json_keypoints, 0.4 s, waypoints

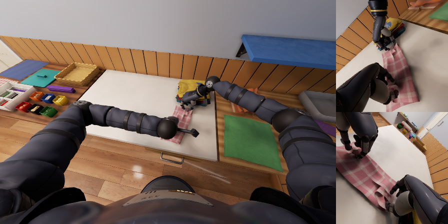R 566 -123 822, -1 -5 -100, 22 97 -6, 12, tips 15 27 124, 15 66 126, 7 43 75, -10 41 66, -22 39 60. L 403 -30 825, -4 1 -100, -98 20 4, 12, tips 15 -28 124, 15 -66 125, 6 -43 74, -10 -40 66, -21 -39 59. Base. Head 0 53. Camera 124 0 1376, 60 0 -80, 0 -100 0
{"right": {"points": [567.0, -116.1, 941.8, 562.0, -138.4, 822.8, 569.3, -106.8, 821.0], "thumb": [14.9, 27.4, 124.2], "index": [15.4, 66.3, 125.5], "middle": [6.7, 43.5, 74.7], "ring": [-9.7, 40.5, 66.4], "little": [-21.6, 39.1, 60.0]}, "left": {"points": [408.4, -31.3, 944.8, 387.8, -26.7, 825.6, 418.9, -32.9, 824.2], "thumb": [14.7, -27.8, 124.4], "index": [15.4, -65.9, 125.2], "middle": [6.2, -43.2, 73.8], "ring": [-9.8, -40.1, 65.7], "little": [-21.5, -39.0, 59.4]}, "base": [0.0, 0.0, 0.000], "head": [-0.002, 0.931]}

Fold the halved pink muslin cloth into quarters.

{"right": {"points": [567.2, -115.7, 939.3, 562.3, -137.5, 820.3, 569.4, -106.7, 818.6], "thumb": [14.9, 28.4, 124.2], "index": [15.4, 65.3, 125.5], "middle": [6.6, 43.4, 74.7], "little": [-21.4, 39.1, 60.1]}, "left": {"points": [408.9, -31.3, 942.5, 389.2, -26.8, 823.3, 418.5, -32.7, 821.9], "thumb": [14.7, -29.8, 124.4], "index": [14.4, -63.9, 125.2], "middle": [6.1, -43.2, 74.1], "little": [-21.3, -39.0, 59.7]}}
